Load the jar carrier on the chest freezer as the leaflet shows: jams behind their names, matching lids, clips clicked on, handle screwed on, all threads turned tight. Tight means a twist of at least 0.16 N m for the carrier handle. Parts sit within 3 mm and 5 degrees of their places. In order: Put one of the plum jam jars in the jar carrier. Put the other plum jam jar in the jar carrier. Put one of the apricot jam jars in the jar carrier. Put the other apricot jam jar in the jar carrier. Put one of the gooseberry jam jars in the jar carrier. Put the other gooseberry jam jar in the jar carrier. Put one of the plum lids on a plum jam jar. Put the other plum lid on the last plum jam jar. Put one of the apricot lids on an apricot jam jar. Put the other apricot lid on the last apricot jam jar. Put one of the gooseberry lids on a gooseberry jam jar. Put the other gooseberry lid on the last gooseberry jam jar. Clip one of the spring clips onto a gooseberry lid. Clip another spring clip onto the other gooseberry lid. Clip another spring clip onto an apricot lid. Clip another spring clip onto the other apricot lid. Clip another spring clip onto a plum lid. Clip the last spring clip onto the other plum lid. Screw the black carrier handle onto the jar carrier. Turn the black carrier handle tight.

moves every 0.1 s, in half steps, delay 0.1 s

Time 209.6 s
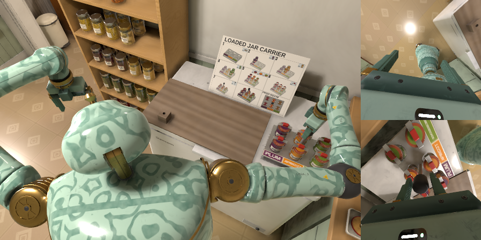C553 R620703380500600500438500421045e601654310 L399663388499600500599501510110e346614340

R501500498500394500500
R500498500500396500500
R500498500500396500500
R498500499502396501500e500498497
R500500497502394501500
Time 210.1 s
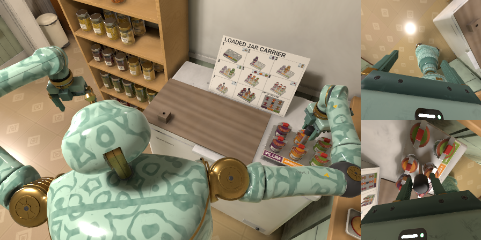C553 R620703380500600500532500405045e601652310 L399663388499600500599501510110e346614340

R501498498500394500500
R500498500500394500500
R500500500502396501500e499498502
R498500499502394501500
R500498497500394500500
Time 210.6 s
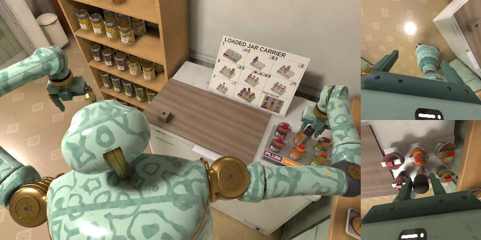C553 R620703380500600500597500476045e601651310 L399663388499600500599501510110e346614340

R501498498500396500500
R500498500502394501500e499498502
R500500500502394501500
R500500500500394500500
R498500499500394500500e501496498
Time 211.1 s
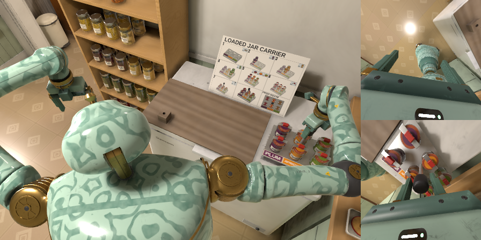C553 R620704380500600500579500561045e601650310 L399663388499600500599501510110e346614340

R498498499500396500500
R501498498500402500500
R501500498500438500500
hold
hold
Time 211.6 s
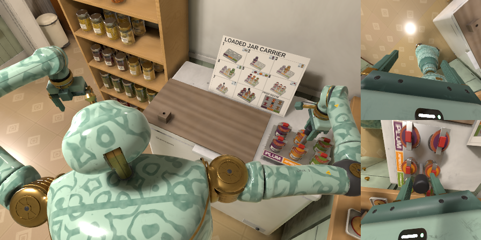C553 R620704380500600500514500599045e601648310 L399663388499600500599501510110e346614340

R500498500500500500474
hold
hold
hold
R498500499500508500500
R498500499500546500500e500508500 Le500498500
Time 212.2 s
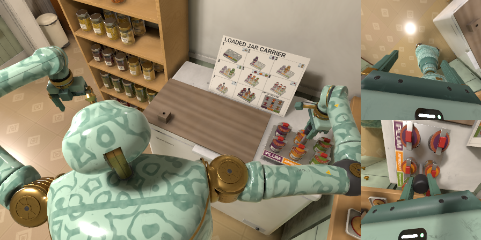C553 R620703380500600500515500599033e601648310 L399663388499600500599501510110e346614340

R498500499500584500500
R498500499500602500500
R498500499500604500500
R498500499500606500500e500510500 Le500500500
R498500499500606500500
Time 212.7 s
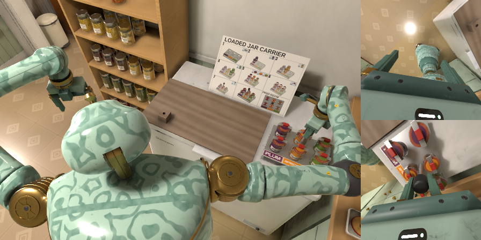C553 R620703380500600500582500557033e601650310 L399663388499600500600501510110e346614340

R498500499500606500500
R498500499500604500500
R498500499500606500500e497508500
R498500499500606500500
R498500499500606500500
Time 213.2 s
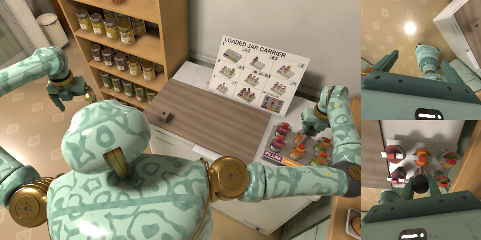C553 R620703380500600500592500462033e601651310 L399663388499600500599501510110e346614340

R498500499498604499500
R500500500497604500500e497510503
R498500499497606500500
R498498499498606499500
R498498499498606499500
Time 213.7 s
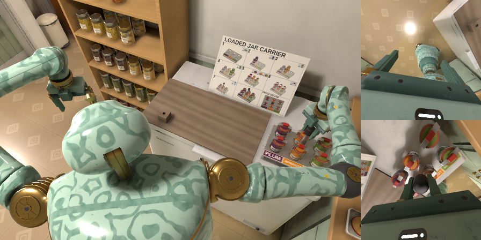C553 R620703380500600500518500402033e601653310 L399663388499600500599501510110e346614340

R498498499498606499500e497508503
R498498499497606500500
R498498499499606502500
R498498499499606502500
R498498499499606502500e499510504
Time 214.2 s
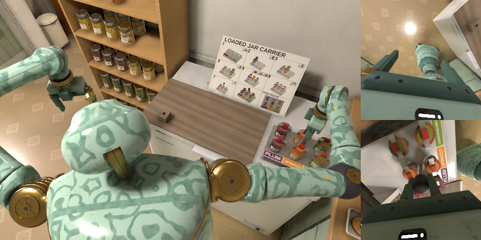C553 R620703380500600500435500424033e601654310 L399663388499600500599501510110e346614340

R498498499499606502500
R498498499499606502500
R498498499499606502500e499508504
R498498499499606502500
R498498499500598500500
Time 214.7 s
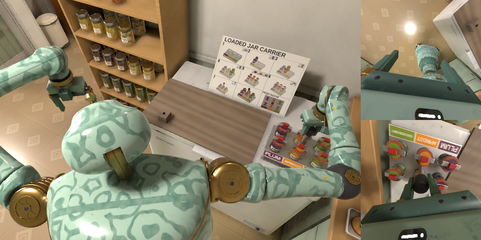C553 R620703380500600500401500514033e601656310 L399663388499600500599501510110e346614340

R498498499500560500500
R498498499500522500500
hold
hold
R498498499500498500513
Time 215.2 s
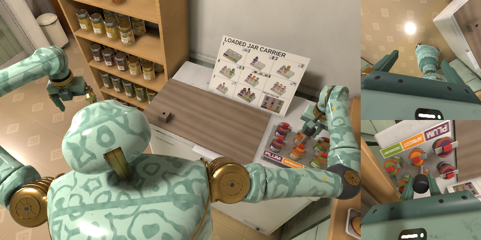C553 R620704380500600500418500558033e601657311 L399663388499600500599501510110e346614340

hold
R498498499500500500500
hold
R500500500500492500500
R500500500500456500500e500500503
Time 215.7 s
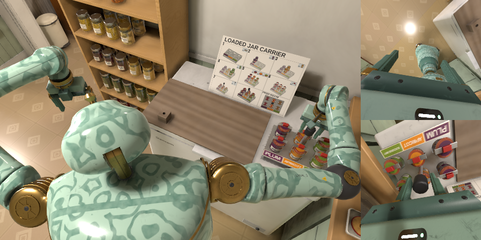C553 R620703380500600500418500557046e601657311 L399663388499600500599501510110e346614340

R501500498500416500500
R501500498502398501500
R500498500500394500500e500496500
R500498500500394500500
R498498499500396500500
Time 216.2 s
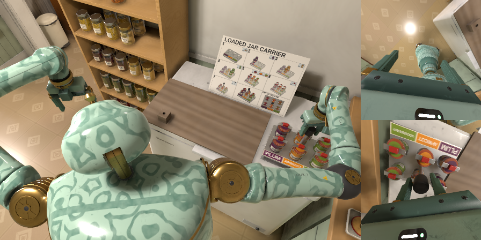C553 R620703380500600500402500479046e601656310 L399663388499600500599501510110e346614340

R500500497500394500500
R500498500500394500500
R500498500500394500500e500496500
R500500500502394501500
R501500498502394501500
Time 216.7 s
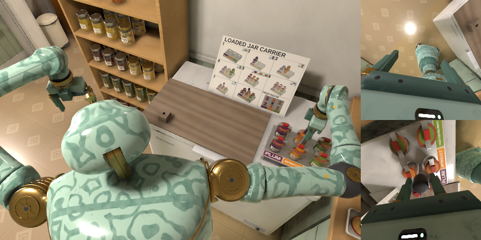C553 R620703380500600499456500410046e601653310 L399663388499600500599501510110e346614340

R501498498500394500500
R498498499500396500500e499500502
R498500499500396500500
R500500500502394501500
R501500498502394501500
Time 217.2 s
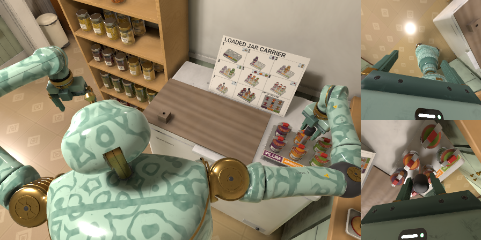C553 R620704380500600499559500420046e601652310 L399663388499600500599501510110e346614340

R500498500500394500500
R500498500500394500500e499498502
R500498500502396501500
R501498498502396501500
R500500497500394500500
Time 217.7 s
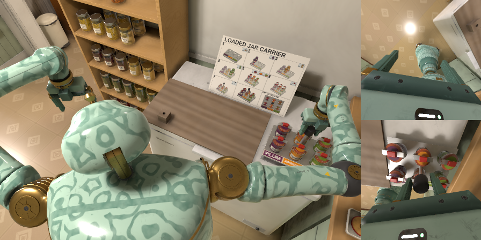C553 R620703380499600500600501506046e601650310 L399663388499600500599501510110e346614340

R498500499500394500500e499498502
R498498499502394501500
R500498500502394501500
R501500498500396500500
R500500500500400500500e502498501
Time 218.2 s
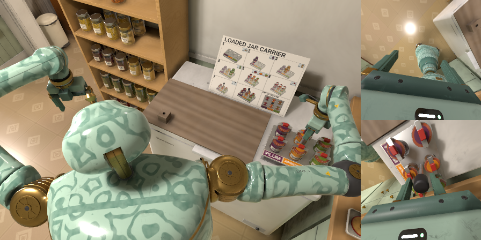C553 R620703380500600500557500582046e601649310 L399663388499600500599501510110e346614340

R500498500500438500500
hold
R498500499500498500500
R498500499500500500474
hold
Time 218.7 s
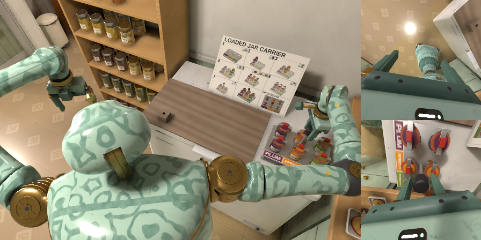C553 R620704380500600500513500599043e601649310 L399663388499600500599501510110e346614340

hold
hold
R500498497500508500500
R500498497500544500500
R501498498500584500500
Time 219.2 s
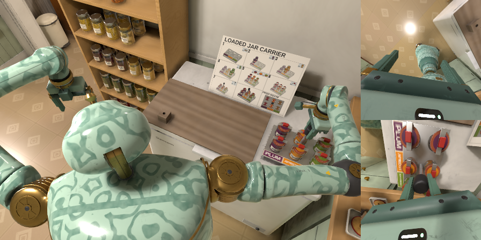C553 R620704380500600500519500598032e601649310 L399663388499600500599501510110e346614340

R500498497500604500500e499508502 Le500498500
R500498497500606500500
R498498499500606500500
R500498497498606499500
R500498497500604500500e499508502
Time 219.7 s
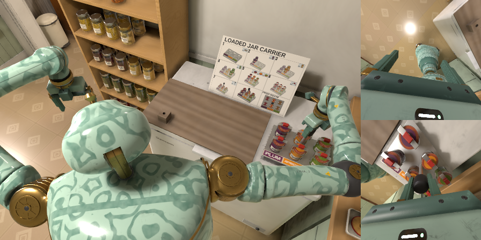C553 R620704380500600500595500531032e601650310 L399663388499600500599501510110e346614340

R500498497500604500500
R500498497500606500500
R498498499500606500500
R498498499498606499500e500508503 Le499500502
R498498499498606499500
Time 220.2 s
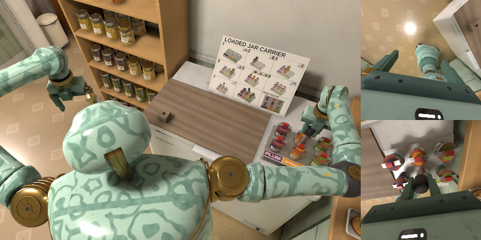C553 R620704380500600500578500437032e601651310 L399663388499600500600501510110e346614340

R498498499498606499500
R500498497497604500500
R498498499497606500500e497508503
R498498499498606499500
R498498499498604499500
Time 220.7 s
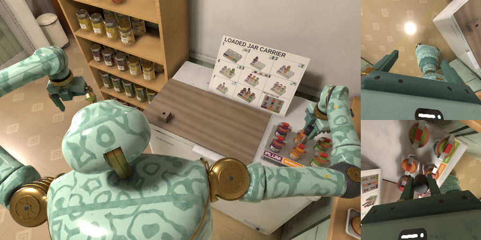C553 R620704380500600500490500401032e601653310 L399663388499600500600501510110e346614340

R498498499497606500500e497508503
R498498499499606502500
R498498499499606502500
R498498499499606502500
R498498499499604502500e499510504
